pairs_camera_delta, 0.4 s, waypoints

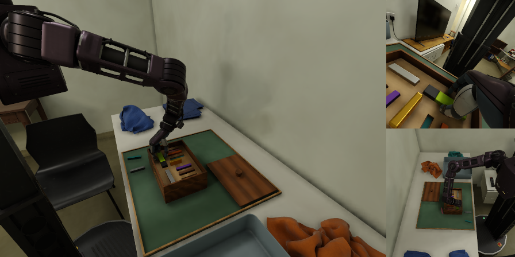R -137 119 794, 14 95 27, -90 24 -37, 17, tips 13 19 105, 13 60 106, 5 37 62, -8 34 55, -19 34 49. Base. Camera 573, -3 -87 -49

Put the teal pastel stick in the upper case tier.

position x=+0 y=-22 z=-13 grip=+1 thumb thumb_x=+0 thumb_y=+0 thumb_z=+0 index index_x=+0 index_y=+0 index_z=+0 middle middle_x=+0 middle_y=+0 middle_z=+0 ring ring_x=+0 ring_y=+0 ring_z=+0 little little_x=+0 little_y=+0 little_z=+0 | base forward=+0 left=+0 turn_left=+0.0
